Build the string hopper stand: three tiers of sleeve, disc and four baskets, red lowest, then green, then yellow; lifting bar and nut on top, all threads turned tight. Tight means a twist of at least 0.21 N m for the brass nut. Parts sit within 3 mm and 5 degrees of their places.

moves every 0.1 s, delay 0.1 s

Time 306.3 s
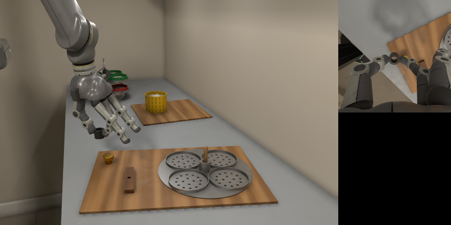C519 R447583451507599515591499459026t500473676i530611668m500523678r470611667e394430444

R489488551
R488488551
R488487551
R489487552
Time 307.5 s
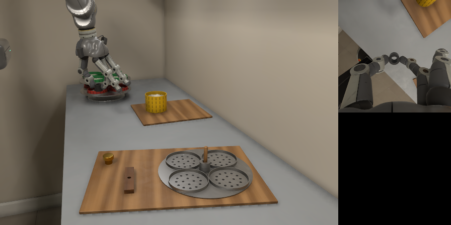C519 R433566520507599515591500459026t500473676i530611668m500523678r470611667e384412487

R489486551
R489486551
R489486551e491498518
R489486551e492499517
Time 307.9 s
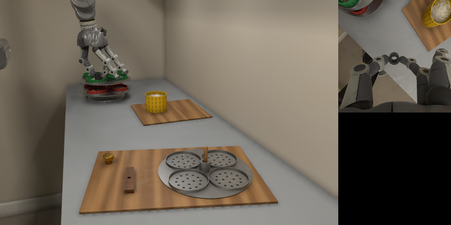C519 R428560543507599515591500459026t500473676i530611668m500523678r470611667e378410498

R489486551e493500518
R489486551e494502519
R489486551e495503519
R489487551e496504519
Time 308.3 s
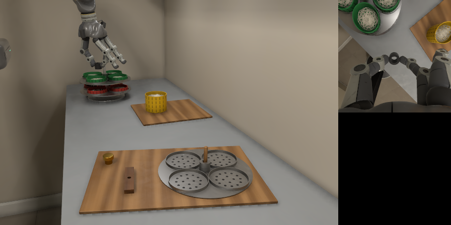C519 R423553566507599515591500459026t500473676i530611668m500523678r470611667e374410507

R489487551e498505520
R488488551e499506521
R488488551e500507522
R489491550e501509523
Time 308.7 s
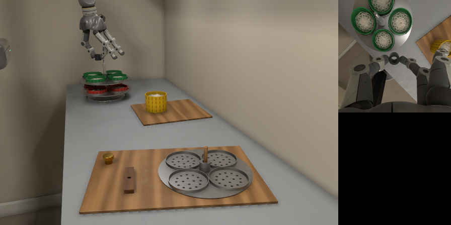C519 R418548589507599515591500459026t500473676i530611668m500523678r470611667e373412516

R490493547e501510523
R492497536e502509519
R495500524e502507513
R498501511
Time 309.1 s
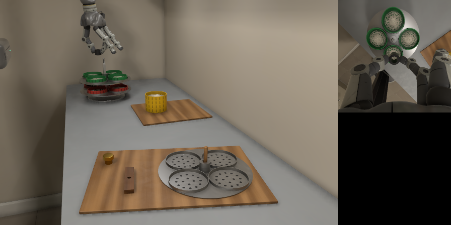C519 R414545607507599515591500459026t500473676i530611668m500523678r470611667e374417526

hold
hold
hold
hold
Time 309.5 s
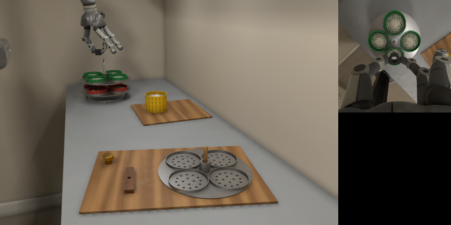C519 R414545609507598516591500459026t500473676i530611668m500523678r470611667e374418528

R504501510
R508502519
R509508521
R508513517
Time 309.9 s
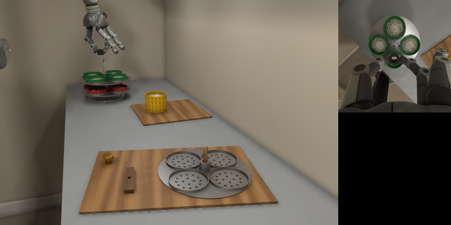C519 R416546615507598516591500460026t500473676i530611668m500523678r470611667e376420530

R504518509
R501522502
R499525500
R500527500
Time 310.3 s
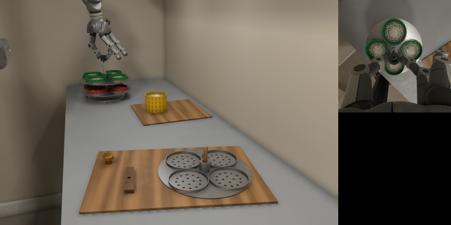C519 R418555618507599516591500460026t500473676i530611668m500523678r470611667e379425536

R500528499
R500528499
R500522500
R500515500
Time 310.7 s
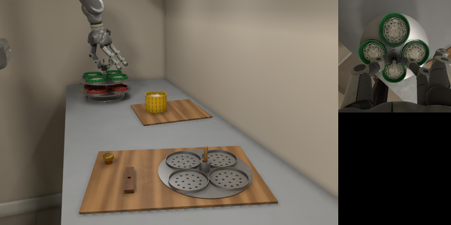C519 R418568618507599516591500459026t500473676i530611668m500523678r470611667e382431541

hold
R500501499
hold
hold
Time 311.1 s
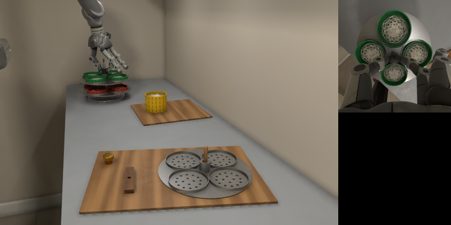C519 R418570618507598516591500459026t500473676i530611668m500523678r470611667e383433543

R500500500i500505497m500497499
R500501500t500501500i500502499m500499500
Rt500499500i500499500m500501500
Rt500497500m500502500
Rt500496500i500497502m500503500
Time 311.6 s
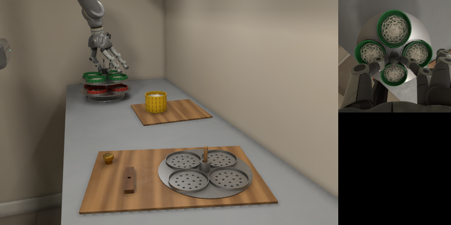C519 R418570618507598516591500460028t500473676i530611668m500524678r470611667e383433543

R499499498t500495500i500501500m500505500
R498493490t500497500i500507495m500505500r500507495
R498487479500501500500i500510492m500504500r500510493
R502487464499501500500i500510492r500511492
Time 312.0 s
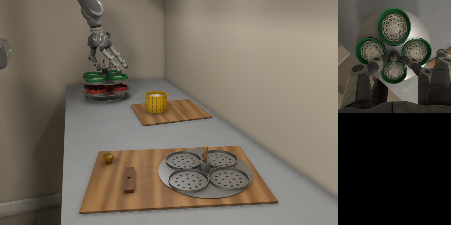C519 R417569615507598516591500459037t500468676i530614666m500528678r470614665e383431542

R509491454i500508493r500507494
R516497451499501501500r500504496e509486470
R521501450498501501500i500503497e513491472
R525504451498502501500r500502498
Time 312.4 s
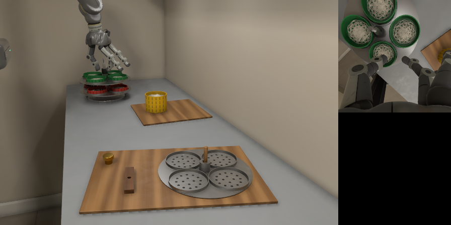C519 R422565595507599515591499458039t500468676i530623658m500530678r470623658e383423530

R526506453498502501500
R527507454498502501500
R528507454499502501500
R530507455499502501500
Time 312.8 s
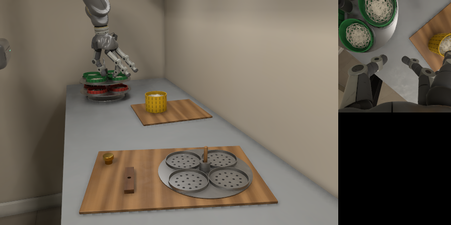C519 R433568574506599512590500456039t500468676i530624657m500530678r470624657e389422520

R530507455499502500500
R530507456499503500500
R531507456499503500500
R532507457499502500500
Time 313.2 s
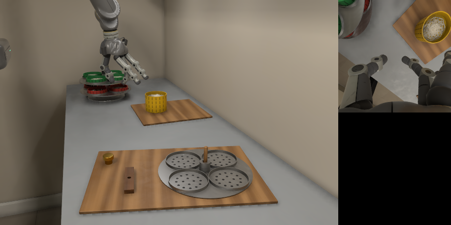C519 R447571554506599511588500452039t500468676i530624657m500530678r470624657e396423510

R531507457499502500500
R532507457499503500500e517509474
R532507457500503500500e517510473
R533506456500502500500e515511475
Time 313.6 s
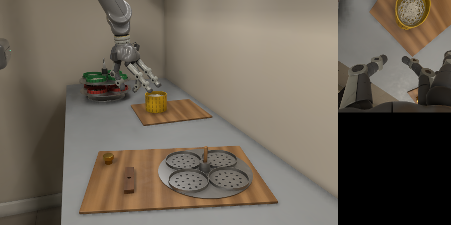C519 R461574534506599510586500449039t500468676i530624657m500530678r470624657e404427499

R533506456500502500500e515511476
R533505457500503499500e514512476
R532505458500503499500e513513475
R533506458500502499500
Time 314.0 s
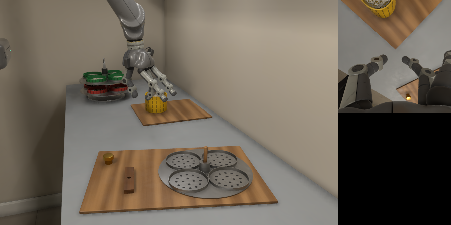C519 R475577515506599510584500446039t500468676i530624657m500530678r470624657e410432488

R533505457500502499500
R533505457501502499500
R533505458501502499500
R533505457501502499500
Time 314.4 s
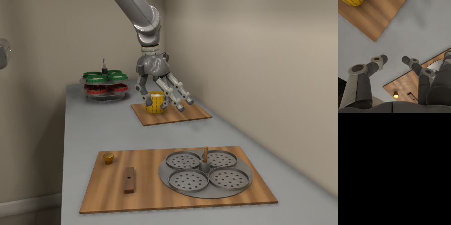C519 R490579496507599511583500444039t500468676i530624657m500530678r470624657e416439476

R533504457501502499500
R532504457501502498500
R532505457501502498500
R532505457502502498500
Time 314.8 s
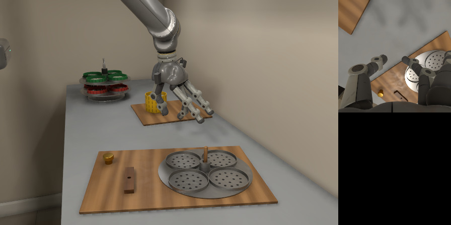C519 R504581476509599513581500442039t500468676i530624657m500530678r470624657e421449466

R532505456502502498500
R530505455502501497500
R529505455502501497500e506536475
R527506454503502497500
